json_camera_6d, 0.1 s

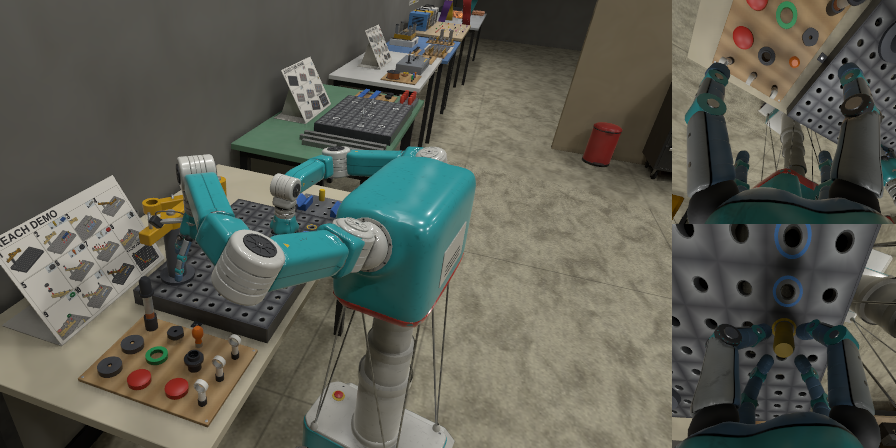R -159 81 1466, -8 86 50, 52 46 -72, 39, tips 0 -26 123, 26 0 123, 0 26 123, -26 0 123. L -294 80 1067, -8 86 51, -87 -31 38, 126, tips 0 73 123, 73 0 123, 0 -73 123, -73 0 123. Base. Camera 868, 7 -86 -50
{"right": {"position": [-0.159, 0.081, 1.466], "rotation": [0.852, -0.201, 0.484, 0.517, 0.464, -0.719], "gripper": 0.039, "thumb": [0.000, -0.026, 0.123], "index": [0.026, 0.000, 0.123], "middle": [0.000, 0.026, 0.123], "ring": [-0.026, 0.000, 0.123]}, "left": {"position": [-0.294, 0.080, 1.067], "rotation": [-0.486, 0.412, -0.771, -0.870, -0.310, 0.383], "gripper": 0.126, "thumb": [0.000, 0.073, 0.123], "index": [0.073, 0.000, 0.123], "middle": [0.000, -0.073, 0.123], "ring": [-0.073, 0.000, 0.123]}, "base": [0.000, 0.000, 0.000]}

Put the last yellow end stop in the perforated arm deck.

{"right": {"position": [-0.153, 0.054, 1.476], "rotation": [0.856, -0.196, 0.478, 0.510, 0.472, -0.720], "gripper": 0.040, "thumb": [0.000, -0.026, 0.123], "index": [0.026, 0.000, 0.123], "middle": [0.000, 0.027, 0.123], "ring": [-0.026, 0.000, 0.123]}, "left": {"position": [-0.294, 0.080, 1.067], "rotation": [-0.486, 0.412, -0.771, -0.870, -0.310, 0.383], "gripper": 0.126, "thumb": [0.000, 0.073, 0.123], "index": [0.073, 0.000, 0.123], "middle": [0.000, -0.073, 0.123], "ring": [-0.073, 0.000, 0.123]}, "base": [0.000, 0.000, 0.000]}
